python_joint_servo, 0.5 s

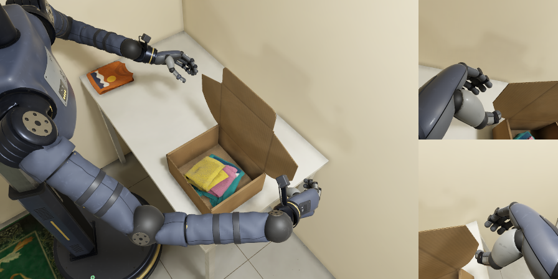R joints 40 31 -2 55 75 -62 4, 711 -353 1076, 16 77 -62, 98 -21 -1, 46, tips 15 16 124, 21 78 125, 4 77 125, -12 78 121, -27 80 109. L joints 2 50 -30 126 0 -40 119, 520 172 1073, 46 -73 -50, -84 -54 0, 46, tips 15 -16 125, 21 -77 125, 4 -78 125, -12 -78 121, -27 -80 109. Torso joints 864. Base. Camera 347 -730 1933, 16 56 -81, 96 -27 0
right.servo_j([0.705, 0.544, -0.026, 0.959, 1.302, -1.076, 0.072])
right.gripper.move(0.046)
right.move_thumb(0.015, 0.016, 0.124)
right.move_index(0.021, 0.078, 0.125)
right.move_middle(0.004, 0.077, 0.125)
right.move_ring(-0.012, 0.078, 0.121)
right.move_little(-0.027, 0.080, 0.109)
left.servo_j([0.040, 0.881, -0.519, 2.192, 0.000, -0.698, 2.080])
left.gripper.move(0.046)
left.move_thumb(0.015, -0.016, 0.125)
left.move_index(0.021, -0.077, 0.125)
left.move_middle(0.004, -0.078, 0.125)
left.move_ring(-0.012, -0.078, 0.121)
left.move_little(-0.027, -0.080, 0.109)
torso.move(0.864)
base.move(0.000, 0.000, 0.000)

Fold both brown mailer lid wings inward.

right.servo_j([0.720, 0.537, -0.032, 0.938, 1.300, -1.074, 0.062])
right.gripper.move(0.047)
right.move_thumb(0.015, 0.015, 0.124)
right.move_ring(-0.013, 0.078, 0.121)
right.move_little(-0.028, 0.080, 0.109)
left.servo_j([0.043, 0.807, -0.494, 2.156, -0.055, -0.712, 2.103])
left.move_index(0.021, -0.078, 0.125)
